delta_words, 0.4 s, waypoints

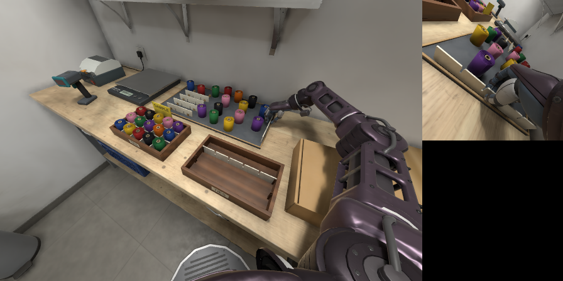R 277 422 518, -8 100 5, -86 -9 50, 8, tips 12 29 105, 20 50 105, 5 50 105, -9 34 56, -18 32 50. Base. Camera 459, 0 73 68, 100 0 0

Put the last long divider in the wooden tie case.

R right 0 close 8t500508500i500492500m500492500r500500499l500500499 B500500500
